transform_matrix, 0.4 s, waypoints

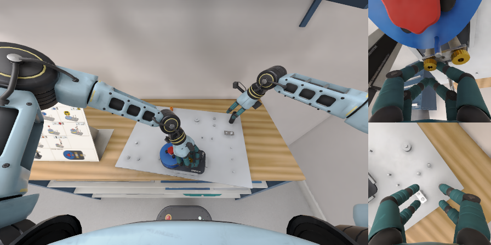R 552 -250 143, 20 21 -96, 70 -71 -1, 37, tips 19 -27 131, 19 27 131, -19 27 131, -19 -27 131. L 320 -37 84, -27 -40 -88, 83 -55 -1, 18, tips 19 18 130, 19 -16 131, -19 -6 130, -19 3 131. Base. Head 0 52. Camera 130 -2 586, 62 0 -78, 0 -100 0
right matrix: 0.679 0.705 0.204 0.552 0.673 -0.709 0.209 -0.250 0.292 -0.005 -0.956 0.143; gripper: 0.037; thumb: 0.019 -0.027 0.131; index: 0.019 0.027 0.131; middle: -0.019 0.027 0.131; ring: -0.019 -0.027 0.131
left matrix: 0.484 0.833 -0.270 0.320 0.732 -0.554 -0.397 -0.037 -0.480 -0.005 -0.877 0.084; gripper: 0.018; thumb: 0.019 0.018 0.130; index: 0.019 -0.016 0.131; middle: -0.019 -0.006 0.130; ring: -0.019 0.003 0.131
base: 0.000 0.000 0.000
head: 0.001 0.899

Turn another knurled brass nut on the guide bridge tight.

right matrix: 0.679 0.705 0.204 0.551 0.673 -0.709 0.208 -0.249 0.291 -0.004 -0.957 0.143; middle: -0.019 0.028 0.132
left matrix: 0.503 0.818 -0.279 0.319 0.719 -0.575 -0.390 -0.036 -0.480 -0.004 -0.878 0.085; gripper: 0.020; thumb: 0.019 0.020 0.130; index: 0.019 -0.018 0.131; middle: -0.019 -0.008 0.131; ring: -0.019 0.005 0.131
